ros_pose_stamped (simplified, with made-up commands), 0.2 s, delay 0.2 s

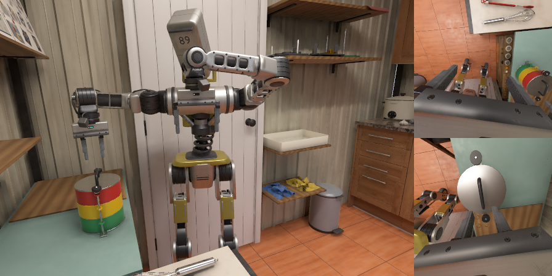R 277 -403 258, 0 0 -100, 38 -92 0, 41. L 403 -32 364, 0 0 -100, 0 -100 0, 110. Base. Camera 1109 -59 503, -97 8 -23, 9 100 -3
right_pose: {position: {x: 0.2766, y: -0.4027, z: 0.2582}, orientation: {x: 0.981, y: 0.196, z: 0.001, w: 0.001}}
right_gripper: {position: 0.0412}
left_pose: {position: {x: 0.4027, y: -0.0315, z: 0.3640}, orientation: {x: 1.000, y: 0.000, z: 0.000, w: 0.000}}
left_gripper: {position: 0.1100}
base: {forward: 0.0000, left: 0.0000, turn_left: 0.000}

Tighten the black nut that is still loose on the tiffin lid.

right_pose: {position: {x: 0.2439, y: -0.4125, z: 0.2515}, orientation: {x: 0.884, y: 0.468, z: 0.000, w: 0.001}}
left_pose: {position: {x: 0.4026, y: -0.0315, z: 0.3641}, orientation: {x: 1.000, y: 0.000, z: 0.000, w: 0.000}}
